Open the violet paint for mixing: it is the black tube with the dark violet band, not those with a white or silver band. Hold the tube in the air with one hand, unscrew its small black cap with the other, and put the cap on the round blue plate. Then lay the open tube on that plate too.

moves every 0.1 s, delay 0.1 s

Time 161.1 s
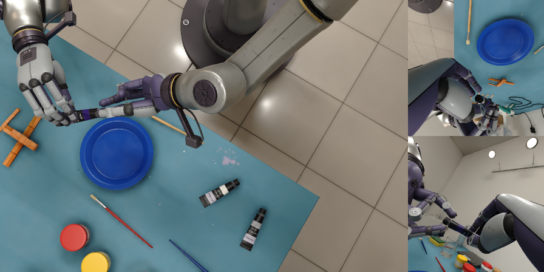C580 R434685290540550423509414449002t517538637i523557638m506556638r488552632 L451686294402507480503411455024t517469637i524429638m506428638r489469588

L501499497t500496500i499506500m500505500
Lt500496500i499506500m500505500
L500500500500501500500t500496500i499506499m500505500
Lt500499500m500505500
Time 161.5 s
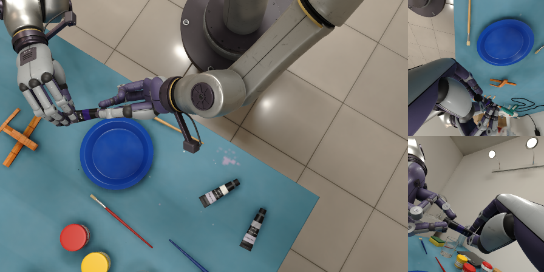C580 R434685290540550423509414449002t517538637i523557638m505556638r488552632 L451686294402509483500411454012t517464637i524436638m505435638r489469588

Lt500501500i500501499m500505500
Lm500505500
Lm500505500
Lt500497500m500500499
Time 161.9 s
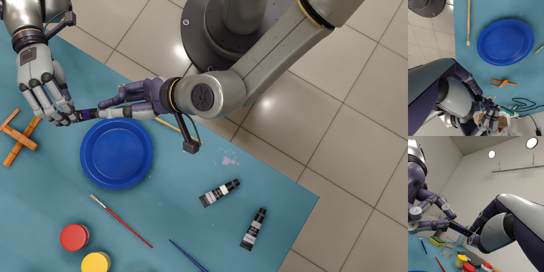C580 R434685290540550423509414449002t517538637i523557638m505556638r488551632 L451686294402509484499411454010t517466637i523437638m506440638r489469588

Lt500490498i500504499m500502499r500500498
Lt501485496i499507498m500504497r500502495
hold
Lt501487496i499508497m500506497r500501495
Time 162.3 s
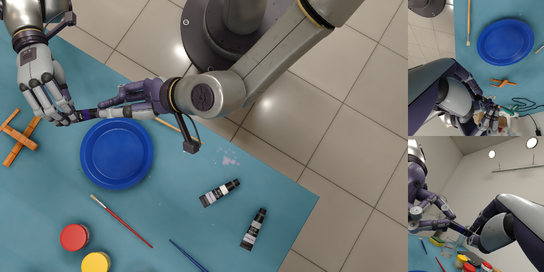C580 R434685290540550423509414449002t517538637i523557638m505556638r488552632 L451686294402509484499411454007t517463637i523437638m505441638r489470586

Rt501526490r500496498 Li499509497r500501495
L500501499504499501500r500501495
L500501499510499502500r500501495
L500501499524498504500r500501495
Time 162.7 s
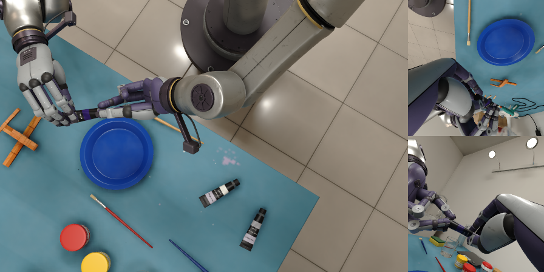C580 R434685290540550423509414449002t517538637i523557638m506556638r488552632 L451686293402509483501413450006t517463637i523438638m506441637r489472579

L500501500535497506500r500501495
L501501500526498505500t502486496r500500495
Lt503484495m500507497r500500496
Lt505483495i499509497m500508496r500499497
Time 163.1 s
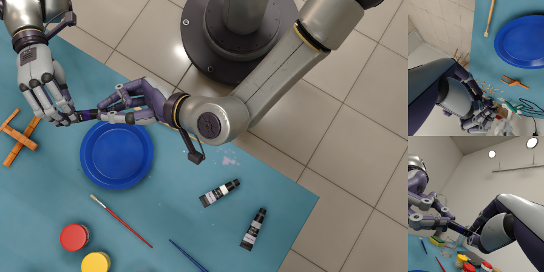C580 R434685290540550423509414449002t517538637i523558638m506556638r488552632 L451687293402509483507437423006t514463637i523438638m506441637r489473573

Lt505482494m500509496
L500500500501500500500t506479493i499511496m500511495
L500500500504499501500t506474490i499514494m500513493
L500500501508499501500t507473489
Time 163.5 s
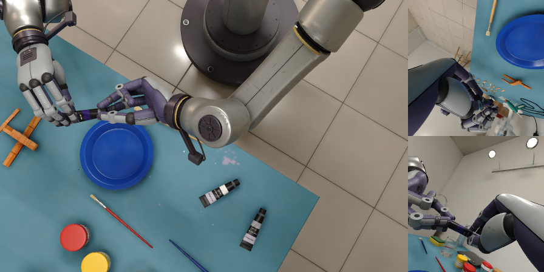C580 R434685290540550423509414449002t517538637i523558638m505556638r488552632 L451687293402509484507438422006t515462637i523438638m506441638r489472571

L500500501509499502500
L500500500508499502500
L500501500506500501500
hold
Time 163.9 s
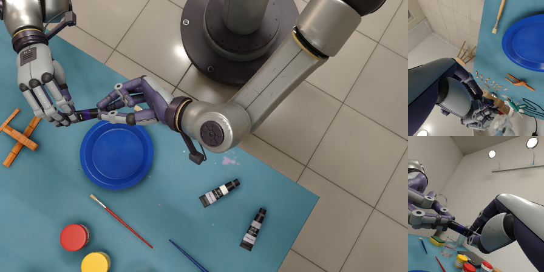C580 R434685290540550423509414449002t517538637i523558638m506557638r488553633 L451686294402509483510448415005t514462636i523438638m506441638r489472571

hold
hold
L500500501503495503500
L499500502507490507500t509474490i499515494
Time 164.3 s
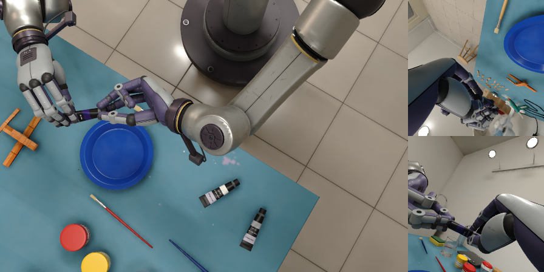C580 R434685290540550423509414449002t517538637i523558638m506557638r488553633 L451687294402509484509449415005t514461636i523438638m505441638r489472571

L499500503508488507500
L500501502508487507500
L500500502508487507500
L500501501508488505500
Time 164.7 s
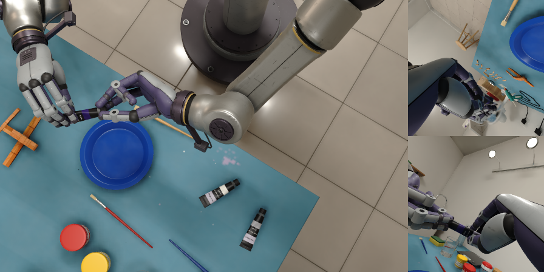C580 R434685290540550423509414449002t517539637i523559639m505557638r488554633 L451687294406501467530461413006t515462637i523439638m505440638r489472571

Rt500524491i498480491r501492496 L500500500505492503500i499513495m500515492
hold
L500499499
hold
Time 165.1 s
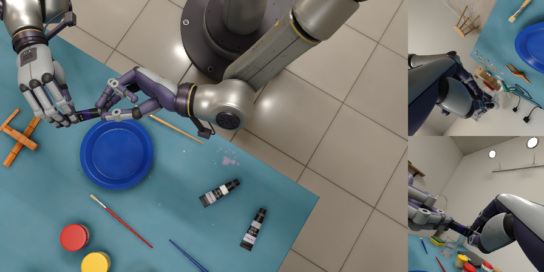C580 R434685290540550423509414449002t517539637i523559639m506558638r488555633 L451687295409500459539467414007t516463637i523440637m506439638r489472571

L500499499501499501500
L499496501507498502500
L498493504512498502500
L498494503509499502500
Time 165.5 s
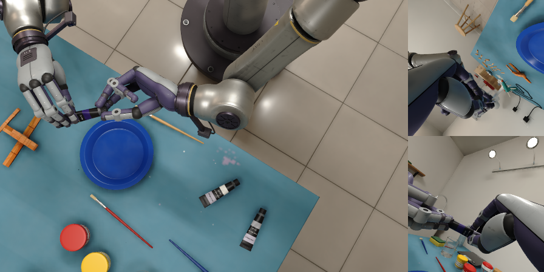C580 R434685290541550423509414449002t517540637i523559639m506558639r488555634 L450686295409502458540473412006t516463637i523440637m506439638r489472571

L499497501504499501500
hold
hold
L500498500507497502500
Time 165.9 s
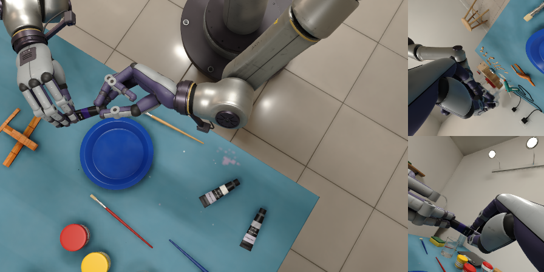C580 R434685290541550424509414449002t517540637i523559639m506558639r488555634 L450685296410504458541479411006t516463637i523439638m505441638r489472571

L499497500514495503500
L499498500510496503500t509472488i499513494
L500499500504498502500
Rt499522492m500497498r501491495
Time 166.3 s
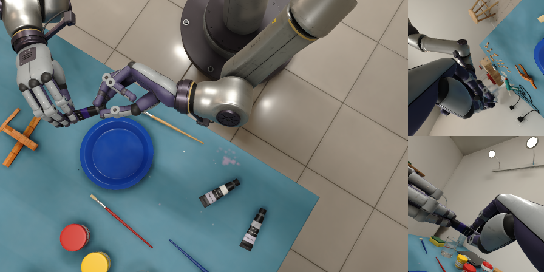C580 R434685290541550424509415449002t517540637i523559639m505558639r488555634 L450685296411507455545492411006t515463637i523439638m505441638r489472571

L500500499500499500500
hold
L500499500502499500500
L499498501508498502500
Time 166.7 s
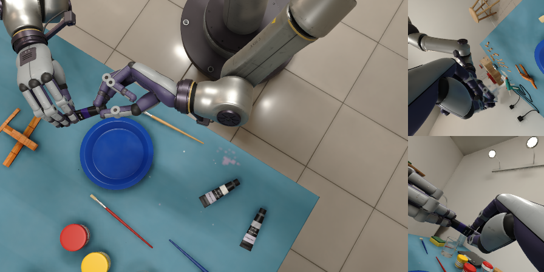C580 R434685290541550424509415449002t517540637i523559639m506558638r488555633 L450685296411507454545492411006t516463637i523439637m505441638r489472571

L499497502513498503500
L499498502510499502500
L500498500504499501500
L500499500
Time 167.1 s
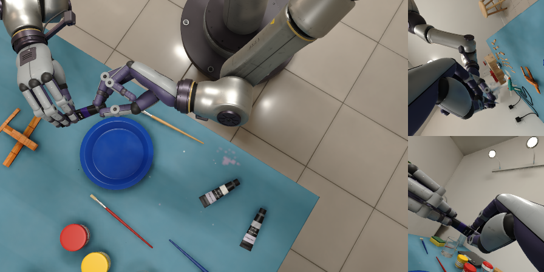C580 R434685290541550424509415449002t517539637i523559639m506558638r488555634 L450684296412511455546504411003t516462636i523437638m506447635r489472571

Li498519492m500499500
L500500500501500500500t507481494i499515495m500497502
L501501497501505501500t502493498i500505498m500498501
L503503494501511502500t500501500i500500499
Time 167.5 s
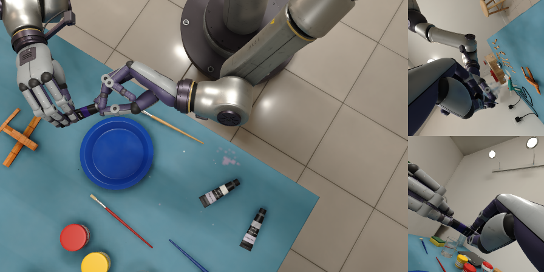C580 R434685290541550424509414449002t517539637i523558638m505558638r488555634 L450684296411512455545505411000t516460636i524435638m506452632r489472571

L504504492501513502500t500502500i500499500m500498501
L503504493501514502500t500502500i500499500m500497501
L502503495501514501500t501502500i500498500m500497501
Rt499525491m500499500r501495497 L502502497498513500500t501505500i500495500m500491502r500500503
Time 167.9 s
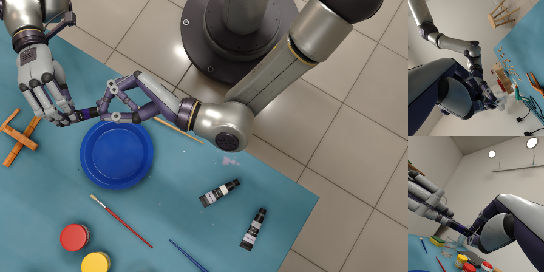C580 R434685290540550423509414449002t517538637i523557638m506556637r488552632 L451685294404510474527507404005t515463636i524433638m506450633r489472571

L501501499479510496500t501508500i501492499m500480503r500499509
L500501500459507493500t500505500m500479503r500499512
L499499501450505492500i500498500m500478503r500498512
L500500501449504491500i500501500m500493502r500498508
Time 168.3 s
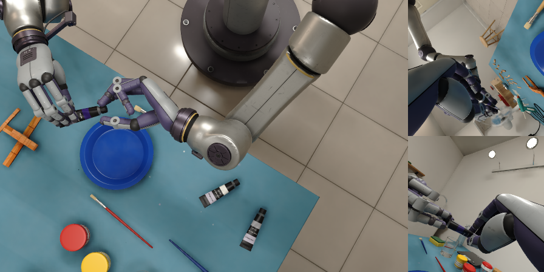C580 R434685290540550423509414449003t516537638i523556638m506556638r488552632 L451685294402509484514477404024t516470636i525426638m505432636r489471579

Rt500527490i499484492r500496498 L500500500448504491500m500500501r500499505
L500500500452504491500m500504501
L500500501470503494500m500503500r500500502
L500500501489501497500
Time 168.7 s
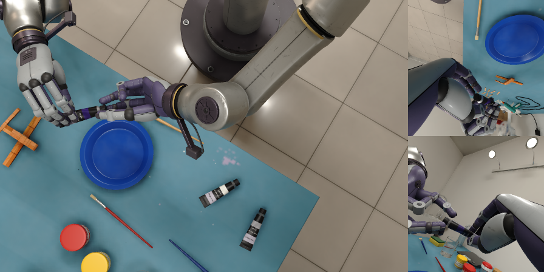C580 R434685290540550423509414449002t516537638i523557638m505556638r488552632 L451686294402508484501413451027t516470636i524427638m505426638r489470587

hold
hold
L498500503501495500500
L497501505500491499500
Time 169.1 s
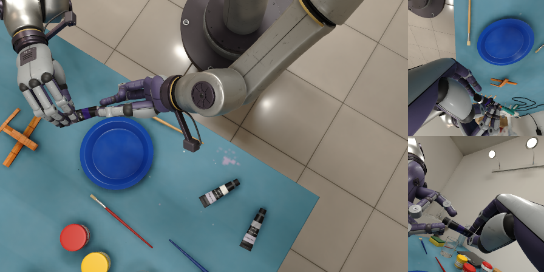C580 R434685290540550423509414449002t516537638i523557638m505556638r488552632 L451686294402509483500411455026t516470636i524427638m506427638r489470588

L498501504
L500501501
hold
hold
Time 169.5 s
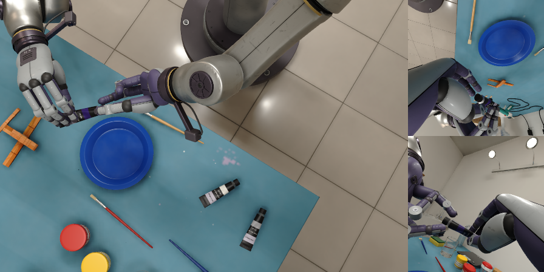C580 R434685290540550423509414449002t516537638i523557638m506556638r488552632 L450686295403510476502411455026t516470636i524427638m505427638r489470588

Lt500499500i500502500m500502500
Lt500497500i500504500m500504500
Li500504500m500504500
Lt500497500i500505500m500504500
Lt500497500i500504500m500504500
Li500505500m500504500
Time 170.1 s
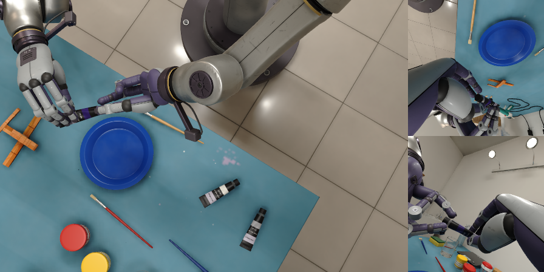C580 R434685290540550423509414449002t516537638i523557638m506556638r488552632 L450686295403510476502411455018t516467636i524432638m506432638r489470588

Lt500497500i500505500m500504500
Lt500497500i500505500m500504500
Lt500501500i500501500m500504500
Lm500504500
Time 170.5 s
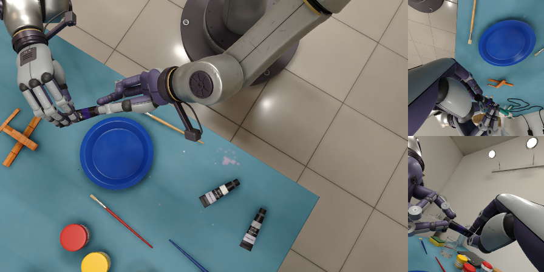C580 R434685290540550423509414449002t516537638i523557638m506556638r488552632 L450686295403510476502411455011t516465637i524436638m505437638r489470588

Li500499499m500504500
Lm500504500
Lt501497500i500502500m500500499
Lt501490498i499506499m500502498r500500496
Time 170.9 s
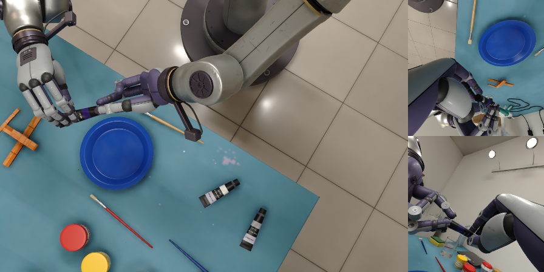C580 R434685290540550423509414449002t516537638i523557638m505556638r488552632 L450686295403510476502411455011t516466636i524435637m505442638r489470588

Lt502484496i499509498m500505497r500502495
Li499509497r500502495
Lt501486496i499511497m500506498r500501495
Lt502486495i499512496r500501495
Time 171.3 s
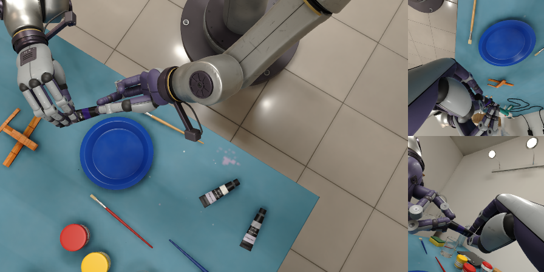C580 R434685290540550423509414449002t516537638i523557638m506556638r488553632 L450686295403510476502411455006t516462636i524436638m505444636r489471584

Lt502488496i499511496m500503499r500501495
Lt502489497m500501500r500501495
Lr500501495
Li499510497r500501495
